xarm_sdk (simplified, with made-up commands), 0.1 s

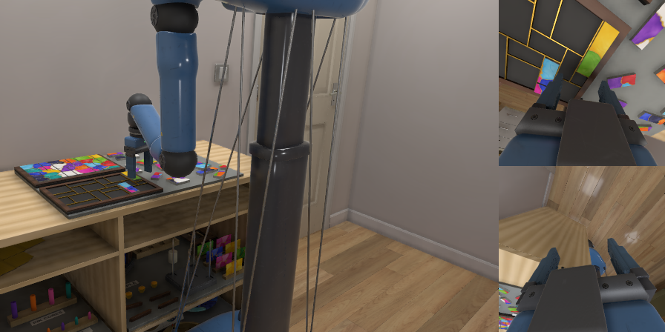R 403 -624 131, 0 0 -100, -78 -62 0, 94. L 347 167 60, 0 0 -100, 31 -95 0, 70. Base. Camera -867 860 532, 68 -67 -30, -69 -72 6
right.set_servo_cartesian([402.6, -623.9, 131.0, -179.8, -0.1, -51.5])
right.set_gripper_position(850)
left.set_servo_cartesian([347.1, 166.5, 59.5, -179.8, -0.2, 18.3])
left.set_gripper_position(632)
base.move(0.0, 0.0, 0.0)

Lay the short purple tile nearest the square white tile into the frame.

right.set_servo_cartesian([402.9, -624.1, 130.5, -179.8, -0.1, -51.5])
left.set_servo_cartesian([366.3, 113.5, 56.3, -180.3, 0.0, 33.3])
left.set_gripper_position(631)
